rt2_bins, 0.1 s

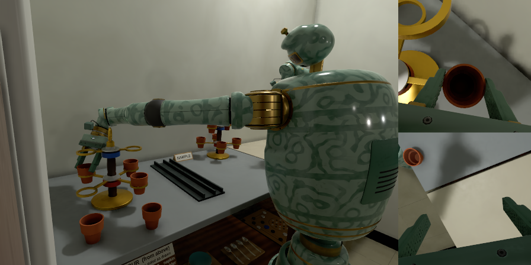R 454 -298 317, 1 0 -100, 100 0 1, 110. L 495 676 110, -35 44 -82, 78 63 1, 57. Base. Camera -361 701 408, 85 -49 -20, -49 -87 4

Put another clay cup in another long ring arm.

0 128 128 128 128 128 128 0 128 128 128 128 128 128 142 128 128 128
